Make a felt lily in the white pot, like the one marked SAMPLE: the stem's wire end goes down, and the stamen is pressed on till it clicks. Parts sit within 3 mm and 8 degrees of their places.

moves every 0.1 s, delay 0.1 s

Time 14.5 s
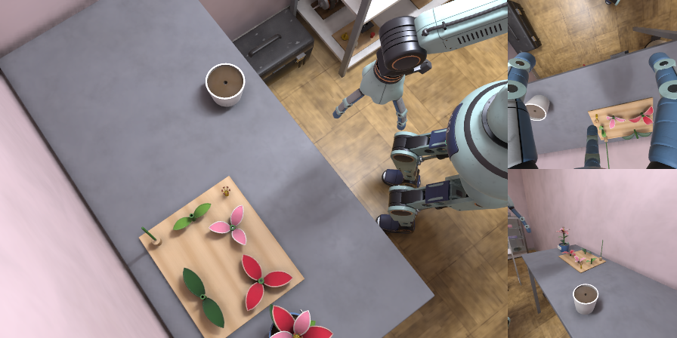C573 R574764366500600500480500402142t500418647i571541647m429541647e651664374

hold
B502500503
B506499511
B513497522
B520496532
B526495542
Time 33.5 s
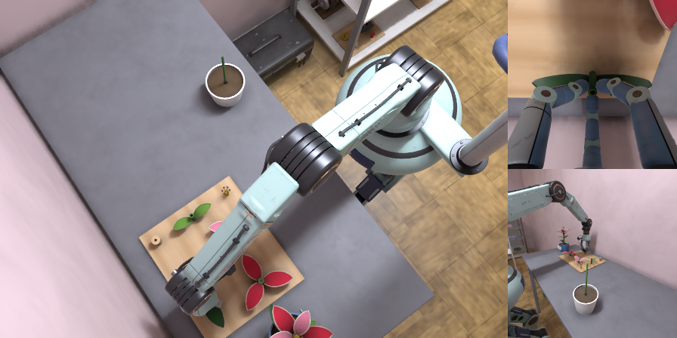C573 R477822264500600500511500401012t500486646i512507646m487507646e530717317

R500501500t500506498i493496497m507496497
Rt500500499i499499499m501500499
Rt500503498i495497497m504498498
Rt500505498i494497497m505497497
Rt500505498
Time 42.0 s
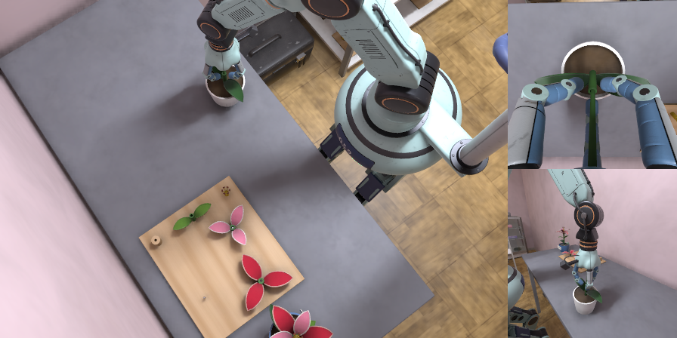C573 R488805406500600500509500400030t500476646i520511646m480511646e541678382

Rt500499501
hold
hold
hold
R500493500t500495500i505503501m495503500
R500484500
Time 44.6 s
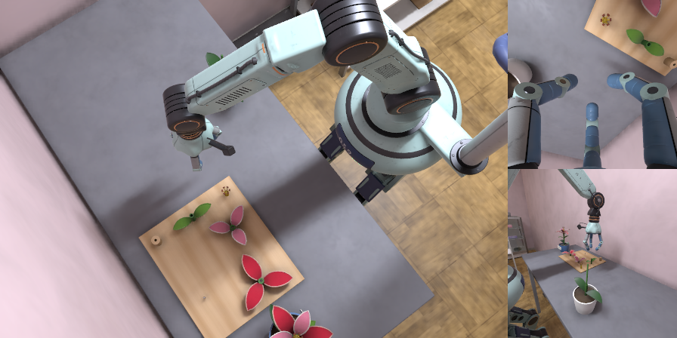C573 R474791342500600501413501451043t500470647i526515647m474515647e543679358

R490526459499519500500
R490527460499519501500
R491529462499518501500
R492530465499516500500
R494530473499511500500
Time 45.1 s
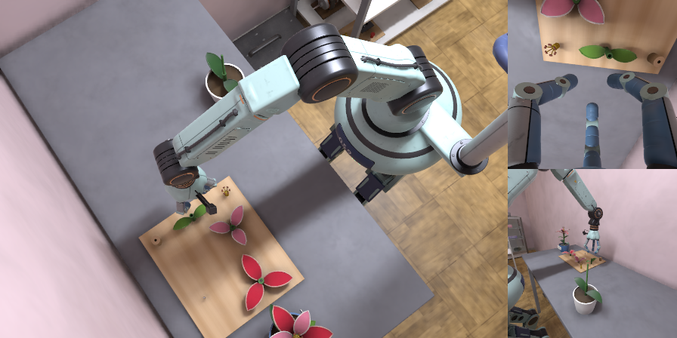C573 R469806320501600501401501484043t500470647i526515647m474515647e532691347

R496526482499506501500
R498519490
R498511496
R499506499
hold
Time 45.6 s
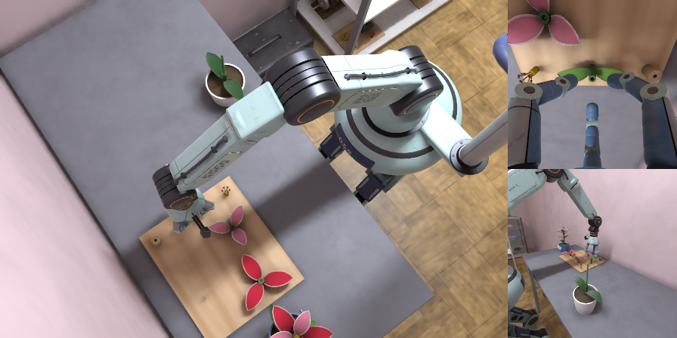C573 R468815314500600500401500489043t500470647i526515647m474515647e528696343

hold
hold
R501505500t500513500i489494500m510494500
R502510500500501500500
R502515500t500513500i489493500m511494500
R501518500500501500500i492496499m510494499
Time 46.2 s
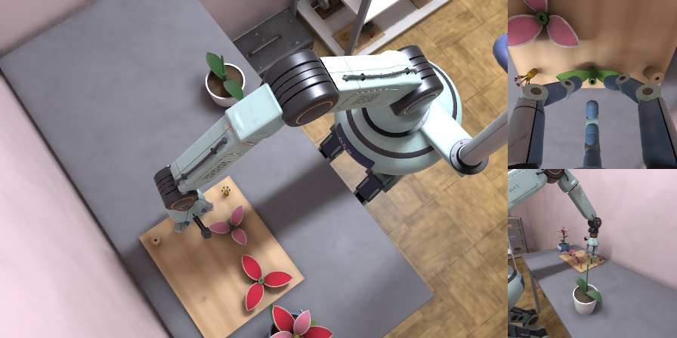C573 R468818314500600500401500490024t500481647i518510647m482510647e526698342

R500515500t500506500i494497500m505497500
R500509500i495497500m505497500
R500504500t500504498i496497498m503498498
Rt500507496i492495495m508496495
Rt500506497i493496496m506497496
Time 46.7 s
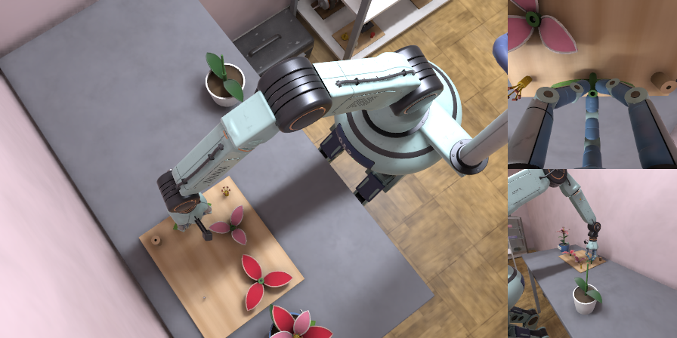C573 R468823314500600500400500491009t500488647i511506647m489506646e525701341

Rm506497497
hold
Ri493496496
hold
hold
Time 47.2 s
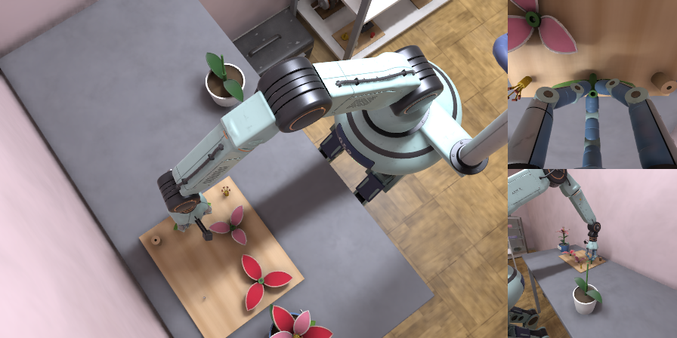C573 R468823314500600500400500491007t500489646i511506646m490506646e525701341

R500496500
R500491500
R500483500
R500475500
R500466505
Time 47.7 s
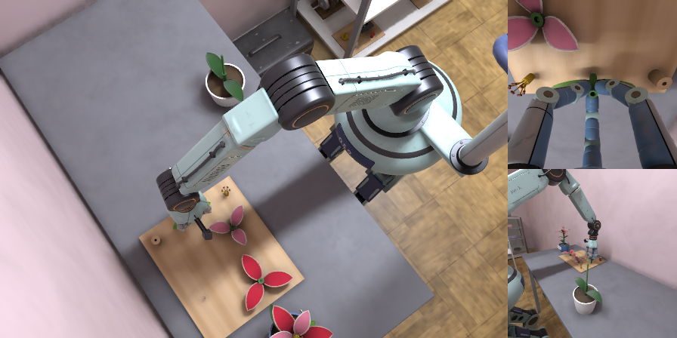C573 R468816314500600500400500491007t500489646i510506646m490506646e527697343

R501461511
R503459522
R504461533
R504463541
R505468544
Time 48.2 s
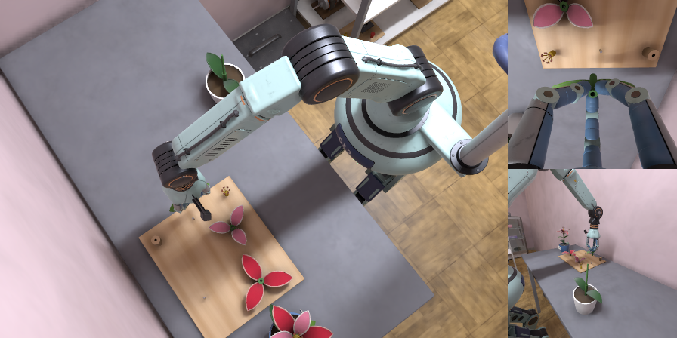C573 R470797326499600500400499491007t500489646i510506646m490506646e538683353

R505472546
R505474548
R505476549
R505478549
R505478550
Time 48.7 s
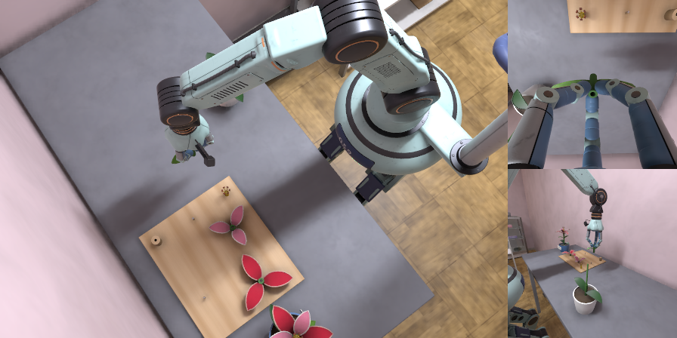C573 R472782352499600499400499491007t500489646i510506646m490506646e547675364

R506479550
R505480552
R505481550
R505482549
R505484546
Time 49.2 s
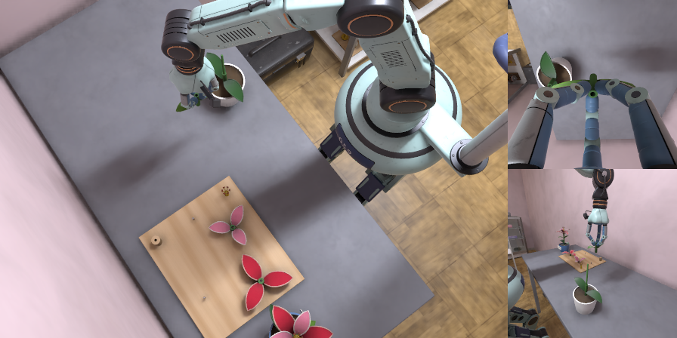C573 R475770380500600499400500491007t500489646i510506646m490506646e554671372

R504488539
R503492532
R502496521
R501499511
R500500506
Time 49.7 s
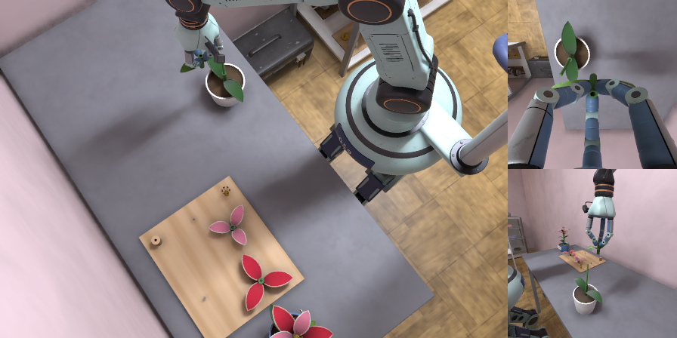C573 R477765397500600499400500491007t500489646i510506646m490506646e554671375

R500500503501500500500
hold
hold
R506501503
R512502508500501500500
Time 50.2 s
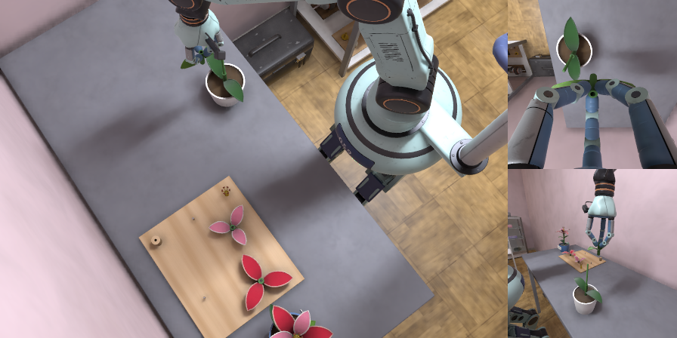C573 R478766398500600500400500491007t500489646i510506646m490506646e555670376

R520503513
R525505516500502500500
R520507513
R512508508
R505509503501501499500
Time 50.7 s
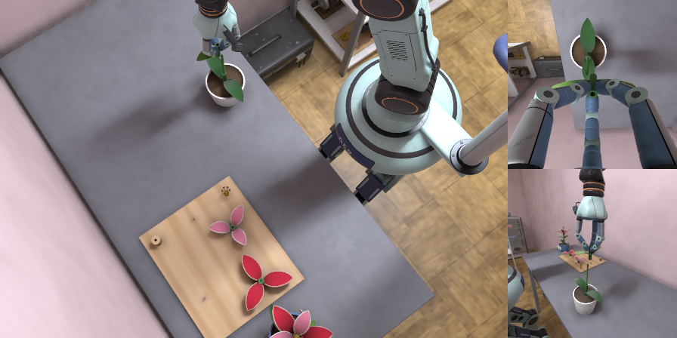C573 R488768405500600500400500493007t500489646i510506646m490506646e560668376

R501508501
R500507500
R500505500
R500503500
hold
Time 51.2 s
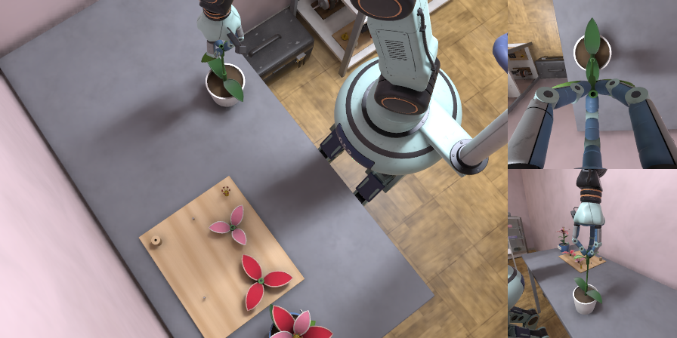C573 R489772405500600501400500494007t500489646i511506646m490505645e559669376

hold
hold
R500498500
R500494500
R500489500
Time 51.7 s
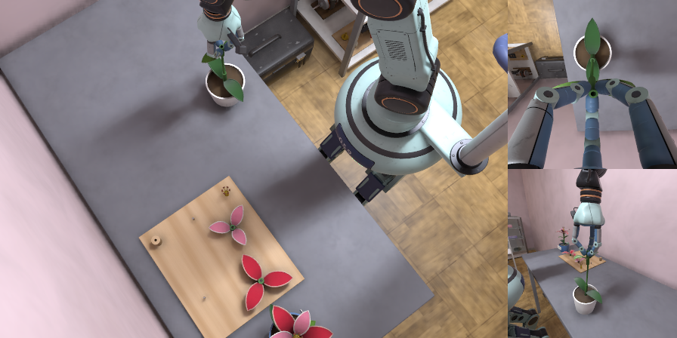C573 R489771405500600501400500494007t500489646i511506646m490506646e560669376

R500485500
R498489499
R494494497
R489498493
R484499490
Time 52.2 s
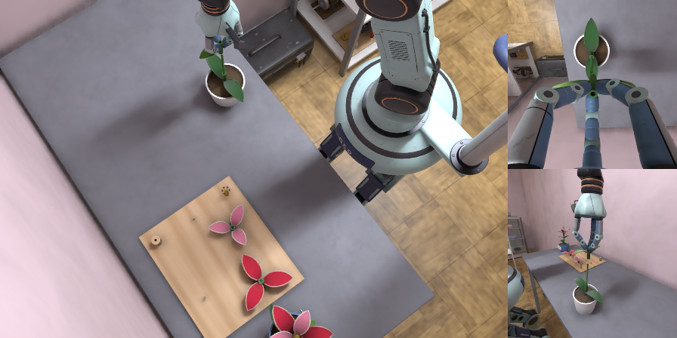C573 R486766404500600501400500494007t500489646i511506646m490506646e560668375

R480500488
R480501488
R485501491
R491500495499500501500
R496499497
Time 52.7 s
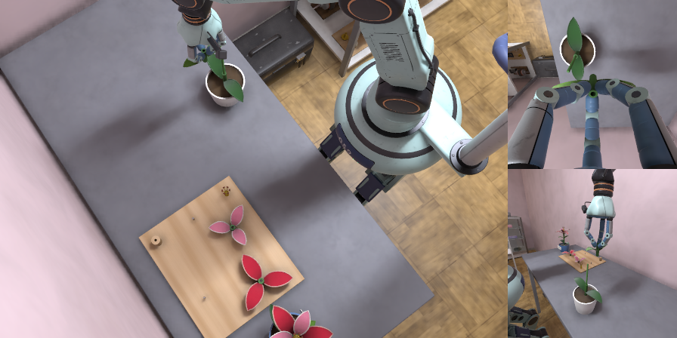C573 R478766399501600501400501494007t500489646i511506646m490506646e554671376

hold
hold
hold
R505501504i493495497m506498498
R512502508
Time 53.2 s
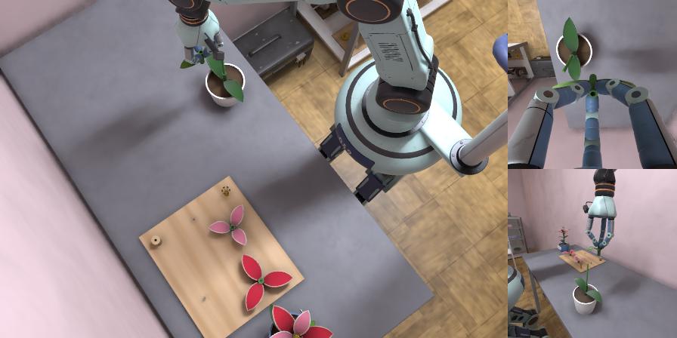C573 R478766399500600500400500494007t500489646i511506646m490506646e555671376

R521503512500501500500
R526505515500502500500
R521508512
R512509507
R505509503
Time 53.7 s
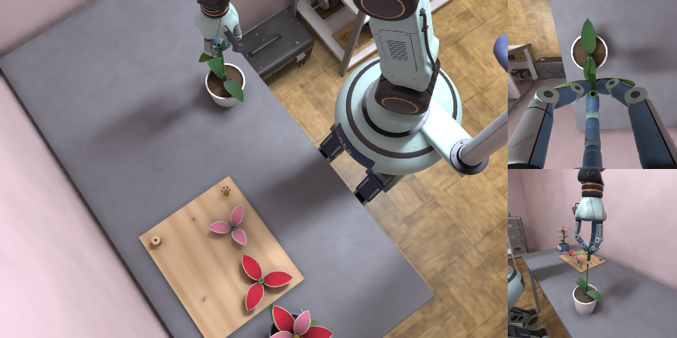C573 R488770405499600500400499495007t500489646i511506647m490506646e560668376

R501508501
R500506500
R500505500
hold
hold
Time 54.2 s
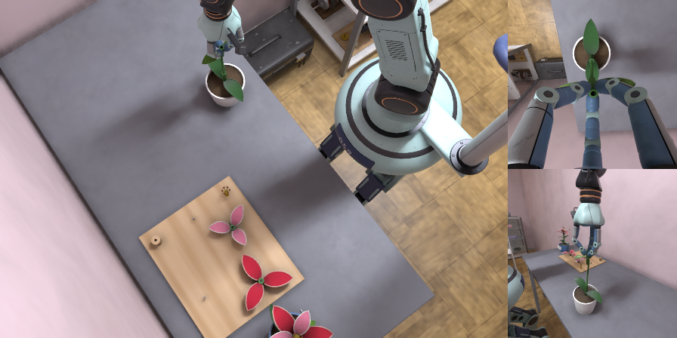C573 R489772405500600500400500495007t500489646i511506647m491506646e559669376

Ri492497495m504498498
hold
hold
R500499501
R500495500
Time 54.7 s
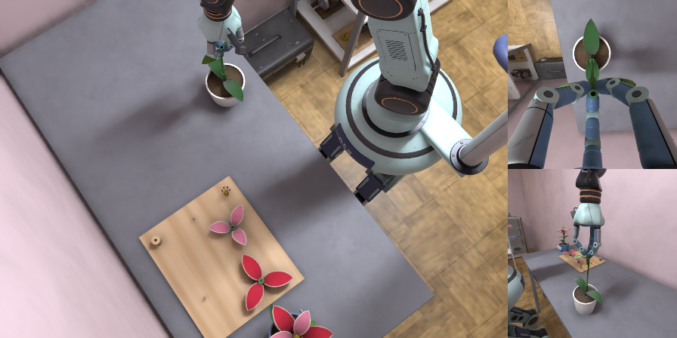C573 R489771405500600500400500495007t500489646i511506646m491506646e560669376

R499490500
R499485500
R498488499
R495493497
R489498494
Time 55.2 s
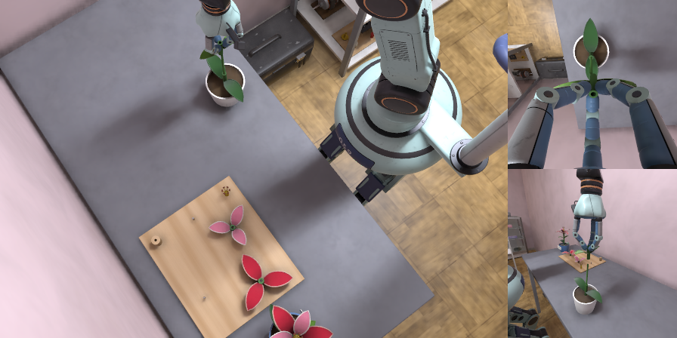C573 R487766404500600500400500495007t500489646i511507646m490506646e561668375

R484500491
R480500489
R480500488
R485501491
R491500495
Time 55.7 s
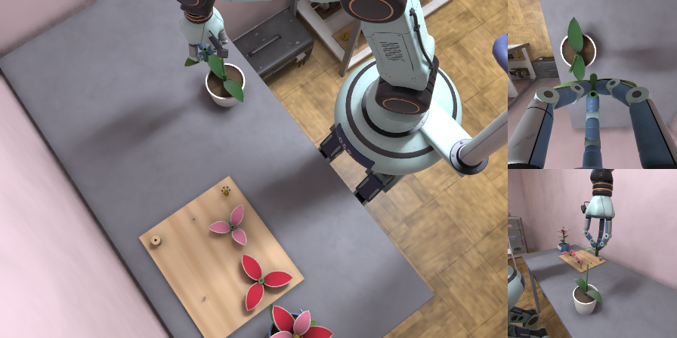C573 R478766399500600500400500496007t500489646i511507646m490506646e555671376

R496500498
R498500499
Rm505496497
hold
hold
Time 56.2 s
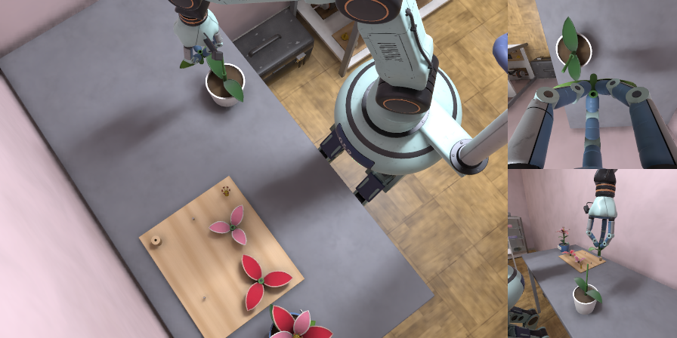C573 R477766399500600500400500495007t500489646i511507646m490506646e554671376

R506501504500501500500
R513502508
R521503513500502500500
R526505516
R521507512501502500500
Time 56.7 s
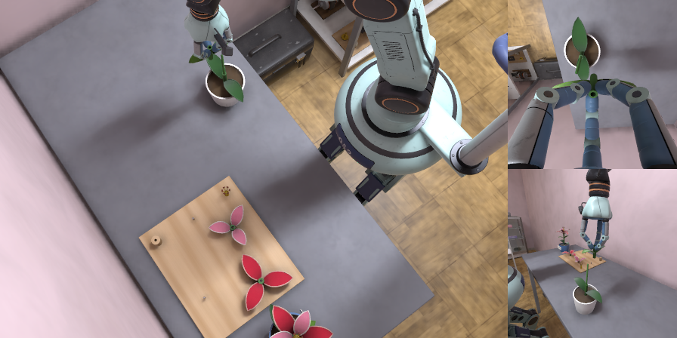C573 R485768404500600500400499498007t500489646i511507646m490505646e559669376

R512508507
R505508504500501499500
R502508501
R500507500
R500505500
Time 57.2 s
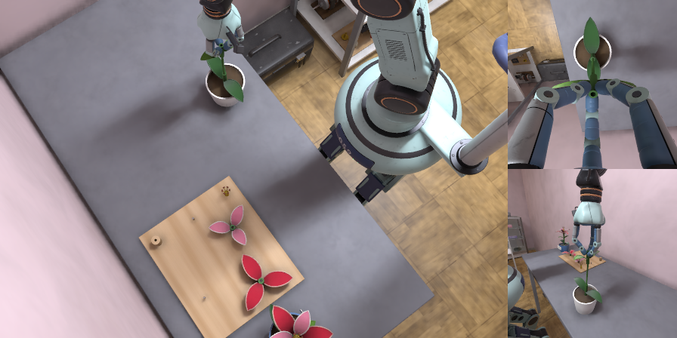C573 R488772406500600500400500500007t500489646i511507646m490505646e559669376

Rt501505498i493496497m505498498
R499502500
Rt501505498i492495497
hold
R500500500
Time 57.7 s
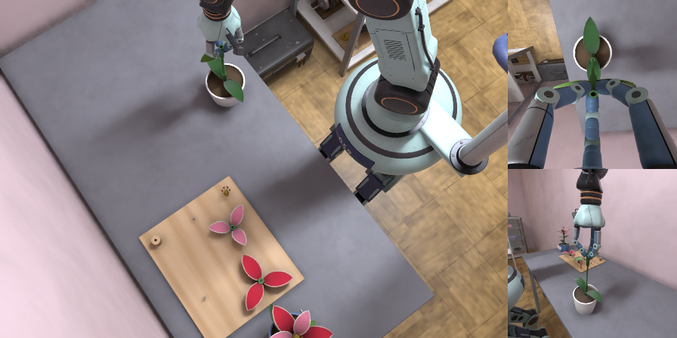C573 R488773406500600500400500500007t500489646i511507647m490506646e559669377

R500505500
R500513501
R500523502
R500530502
R500532501
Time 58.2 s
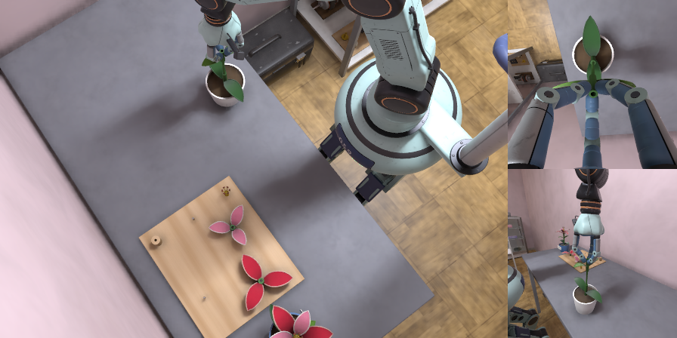C573 R488782406500600500400500500007t500489646i510507647m490506646e554671378

R500530501t501505498i493496496m505498498
R500525501
R500519500
R501513500t501504497i494496496m505498497
R500507500t501503498i495496497m505499498
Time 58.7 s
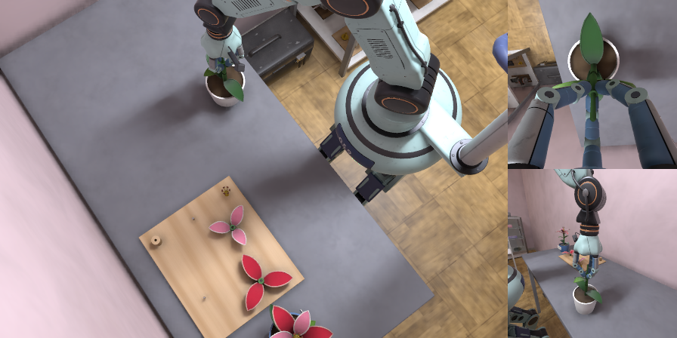C573 R488794407500600500400500500008t500490646i510507646m489506646e547674380

R500503500
Rt501504498i493495496m506498497
Rt501505498i492495496
Rt501505498
Rt500504499i494496497m504498498
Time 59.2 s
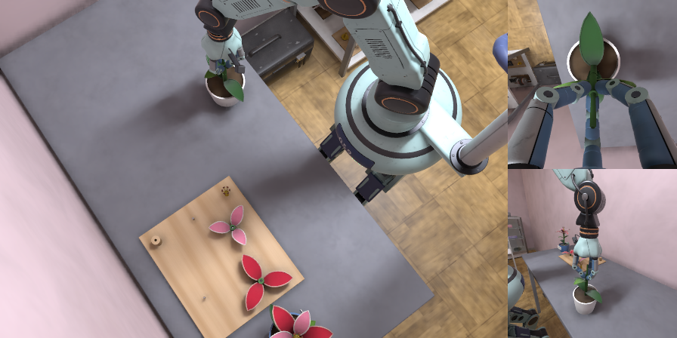C573 R488795407500600500400500500007t500489646i511507646m490506646e547674381

Rt500501499i498499499m501499499
Rt500499500i501501500m499501500
Rt500497500i503502500m497502500
Rt500495500i504502500m496503500
Rt500489500i509505500m491505500
Ri507504500m493504500
